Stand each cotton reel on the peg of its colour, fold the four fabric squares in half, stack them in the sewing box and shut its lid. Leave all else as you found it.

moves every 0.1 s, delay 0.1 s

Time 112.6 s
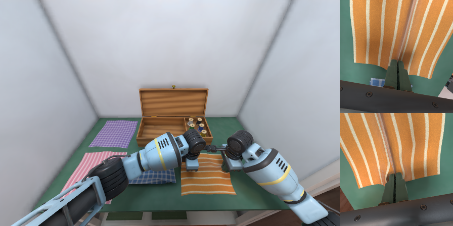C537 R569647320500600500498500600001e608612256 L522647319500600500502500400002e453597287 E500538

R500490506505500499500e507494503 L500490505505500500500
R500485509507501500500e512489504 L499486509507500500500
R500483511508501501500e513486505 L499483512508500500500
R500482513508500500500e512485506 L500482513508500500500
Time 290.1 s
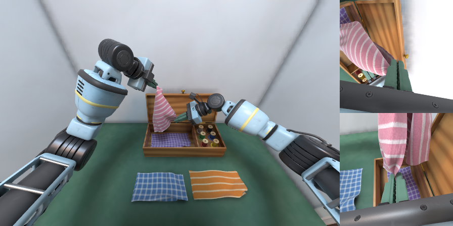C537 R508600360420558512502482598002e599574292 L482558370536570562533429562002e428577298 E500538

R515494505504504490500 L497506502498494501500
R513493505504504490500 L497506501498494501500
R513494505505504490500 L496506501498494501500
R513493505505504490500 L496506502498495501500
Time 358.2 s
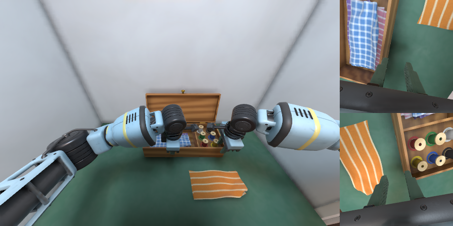C537 R560616329500598518500482598035e624554277 L502616327500599517500517401034e430577298 E500538

L500500500
B500505500
B500513500
B500521500
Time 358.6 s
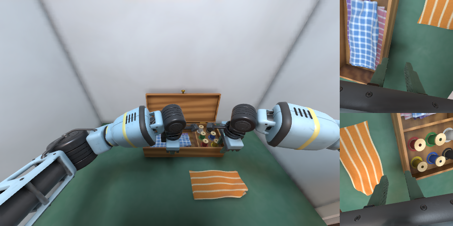C537 R559616329499598518500482598035e623554278 L502616327500599517500517401034e428577298 E500538

B500524500
B500523500
B500517500
B500508500
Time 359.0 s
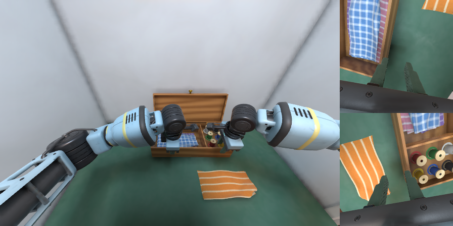C537 R560615329500598518500482598035e626554278 L502616327500599517500517401034e431577298 E500538

hold
hold
hold
hold
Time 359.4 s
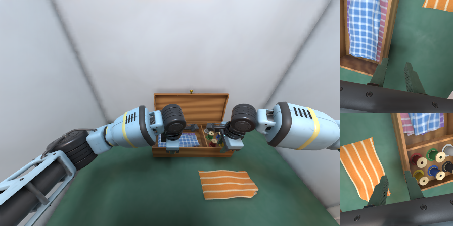C537 R559616329500598518500482598035e624554278 L502616327500599517500517401034e429577298 E500538

hold
hold
hold
R500497500e500504499 L500497500
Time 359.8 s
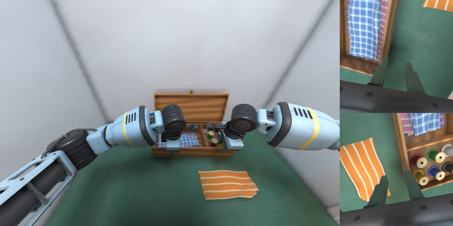C537 R559616329500598518500482598035e624554278 L502616327500599517500517401034e429577298 E500538

R499487501501500500500e499511495 L500487501501500500500e503496494
R500478502502500500500e497511490 L500477501502500500500e506491488
R500477501e493507488 L501477500e506486484
R500485499e490509488 L501486499e507488483
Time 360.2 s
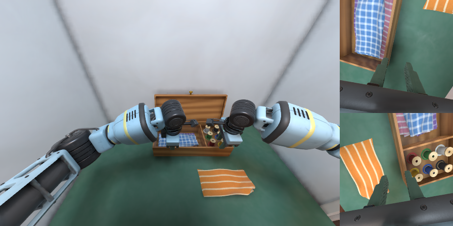C537 R559613336499598520500480598035e623564281 L502613333500598519500519402034e431579300 E500538

R500497498498500500500e490516491 L500497499498500500500e506499485
R501507498e493518496 L500506499e504508492
R500508499e497512499 L500507499e502508498
L500500500500500500500
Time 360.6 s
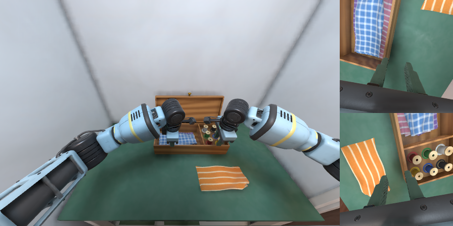C537 R559618340499598518500482598035e620573282 L502618337500599517500517401034e433583301 E500538

hold
hold
hold
R500500500
R500502498499499500500
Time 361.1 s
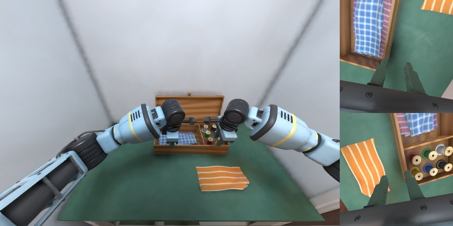C537 R559617340499598518500482598035e620573282 L502617338500599517500517401034e433583301 E500538

R501504496499499501500e500509497
R501507495499499501500e500514494
R501509494499498502500e501515493
R502509493499498502500e501516491
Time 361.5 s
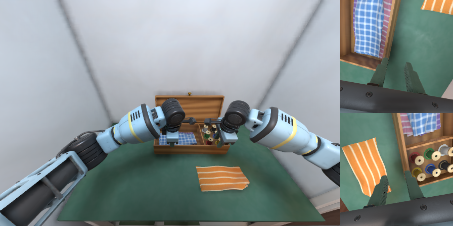C537 R560619338498599517498483599035e620578280 L502617338500599517500517401034e433583301 E500538

R504512491498498502500e501519488
R505511490498498502500e501519486
R507514488498499502500e502521484
R509516487498499502500e503523481
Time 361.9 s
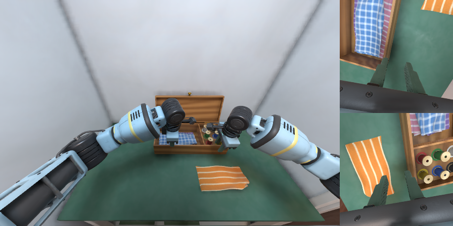C537 R562625334494599514496486599035e621587274 L502617338500599517500517401034e433583301 E500538

R513516486498499502500e503523479
R515515485498499501500e503521477
R517517483498500500500e502520475
R519517482498501500500e502519473
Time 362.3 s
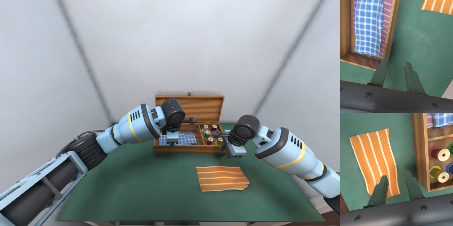C537 R567632327491599511495489599035e622596264 L502617337500599517500517401034e433583301 E500538

R522517481497501500500e503517472
R523516480497501499500e503515472
R524514480498501498500e503513473
R524513480498501498500e503511473
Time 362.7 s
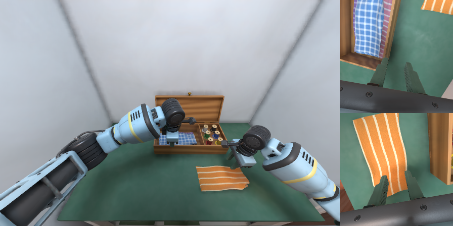C537 R577639319492599507496493600035e624603251 L502617338500599517500517401034e433583301 E500538

R523512480497502498500e502508475
R523510481497502497500e502506477
R521509482497501497500e502505479
R519508483498501497500e501504481
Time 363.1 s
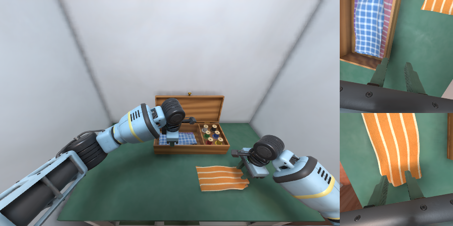C537 R588644310496600503498497600035e625606240 L502617337500599517500517401034e433583301 E500538

R516505486498501497500e501502484
R513504488498501498500e501501488
R509503492e501501491
R506502495499500499500e501500495
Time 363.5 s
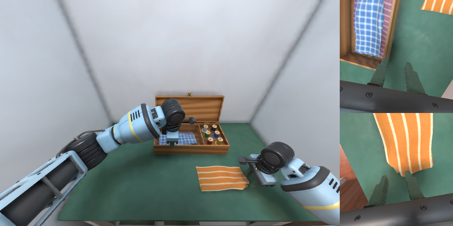C537 R595647305499600500500500600035e625607234 L502617338500599517500517401034e433583301 E500538

hold
hold
hold
R500500500
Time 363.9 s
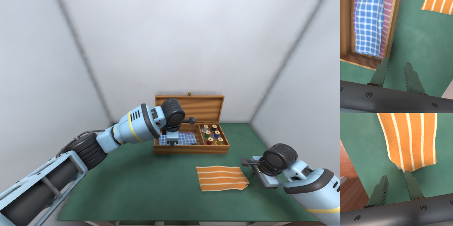C537 R596647304500600500500500600035e625607234 L502617338500599517500517401034e433583301 E500538

hold
L506502494e503498501
L515506487499500500500e507495502
L523511479498500500500e514499501
L528516474497500500500e519499501
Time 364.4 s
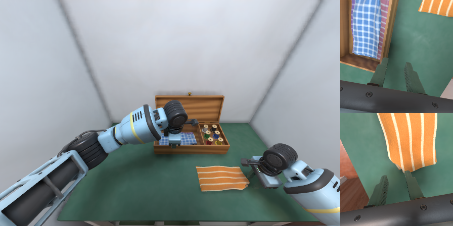C537 R596647304500600500500500600035e626607234 L505618335500599517500517401034e435582301 E500538

L531519471496500500500e522500499
L530519472496500500500e524505496
L530521471496500500500
L530524471496500500500
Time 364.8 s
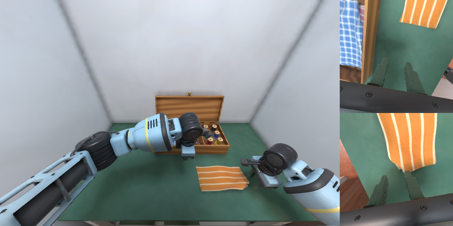C537 R596647304500600500500500600035e625607234 L520627321500599510500510401034e447585300 E500538

L529524473497500500500
L528526473497500500500
L527527474496500500500
L526528475496500500500
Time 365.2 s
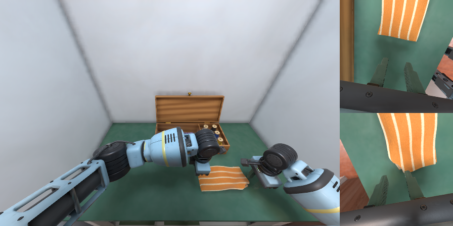C537 R596647304500600500500500600035e625607234 L533638309500600505500505400034e459591294 E500538

L521524480497500499500
L513517486498500499500
L507509493
L502503498499500500500
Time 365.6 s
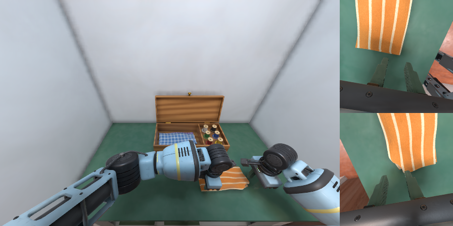C537 R596647304500600500500500600035e625607234 L541648301500600501500501400034e465594290 E500538

hold
hold
R500506499500500500506 L500506500500500500506
R501512499e504496497 L501512499
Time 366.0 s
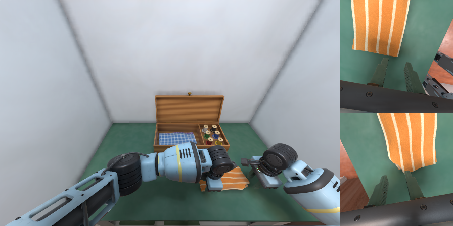C537 R596647304500600500500500600035e625607234 L541648301500600500500500400035e465595290 E500538

R501518499e506493498 L501517498
R501520500e503497497 L501519498501500500500
R500522499 L500521499
R500521499 L500521500
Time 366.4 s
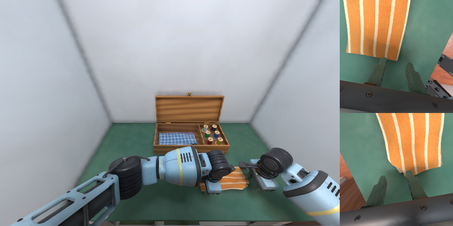C537 R596655304500600500500500600041e626606233 L541656301500600501500501400040e466598287 E500538

R500516500 L500516501
R500510500 L500510500
R500505500 L500505500
R500502500
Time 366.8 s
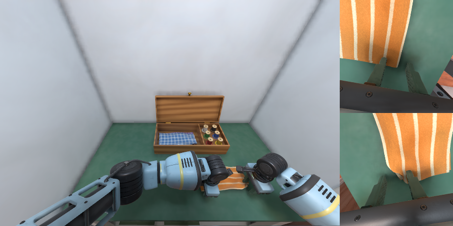C537 R596662304500600500500500600041e625607232 L541663301500600501500501400040e467599286 E500538

hold
hold
R500502500 L500502500e500497503
R500504500 L500504500e500496504
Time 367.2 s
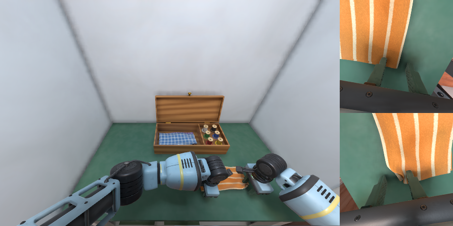C537 R596662304500600500500500600041e625607232 L541663301500600501500501400040e467599286 E500538

R500504500 L500504500e500496503
R500503500 L500502500e500496503
L500501500e500497502
hold
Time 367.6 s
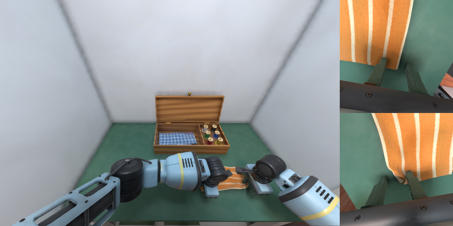C537 R596663304500600500500500600041e625608232 L541664301500600501500501400040e467597287 E500538

R500501500500501500500
hold
R500501500500500500500
hold
R500502500 L500501501
R500502501 L500502502
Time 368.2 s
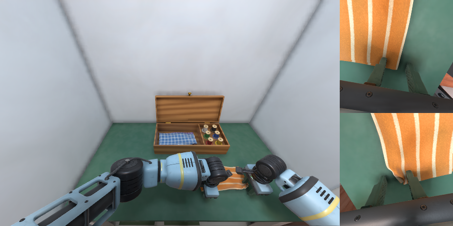C537 R596663304500600501500499600041e625608231 L541664301500600501500501400040e467597287 E500538

R500503504 L500502503
R500503507 L500502505e501495503
R500502509 L500502505
R501502509 L500502504
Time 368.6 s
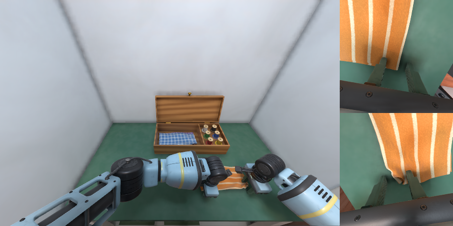C537 R596663306500600501500499600040e624608234 L542664302500600501500501400040e467596288 E500538

R500503506
R500503503
hold
hold
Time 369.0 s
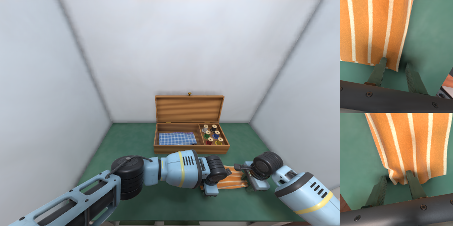C537 R596663308500600501500499600040e624609235 L542664302500600501500501400040e468596288 E500538

hold
R500503503 L499502503
R500503506 L499502505
R501503508 L498502507
R501503508 L498502507
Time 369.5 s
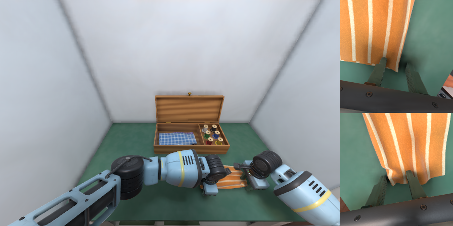C537 R596663309500600501500499600040e623609237 L541664303500600501500501400039e467595289 E500538

R500503507 L498502507
R500503507 L498502506
R500503505 L498502505
hold
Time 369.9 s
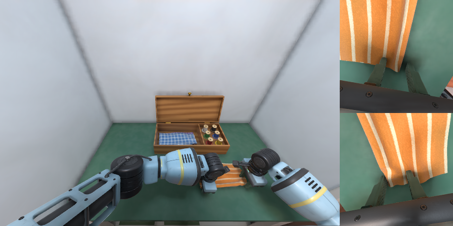C537 R596663312500600501500499600040e622609239 L541664305500600501500501400039e467595289 E500538

hold
hold
R500499500
R500496499
R500497496
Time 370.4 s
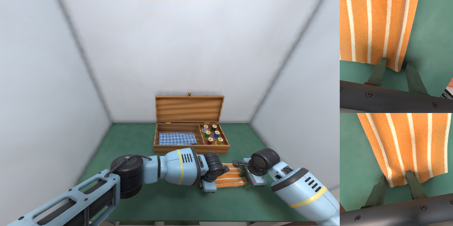C537 R596662311500600500500500600041e623609238 L541664305500600501500501400039e467595289 E500538

R500499493
R500503494
R500505497
R500504499
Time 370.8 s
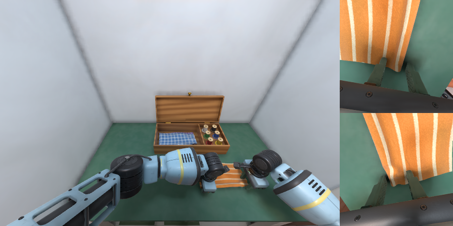C537 R596663309500600500500500600041e623609236 L541664305500600501500501400040e467595289 E500538

hold
hold
R500498500
R500494500
R500495500
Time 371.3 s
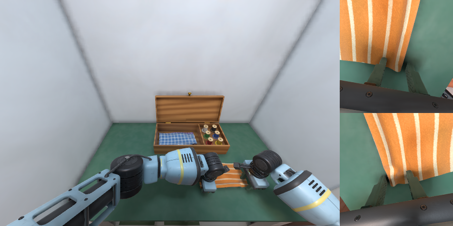C537 R596662309500600500500500600041e624608236 L541664305500600501500501400040e467595289 E500538

R500498499
R500500495
R500500491
R500500493
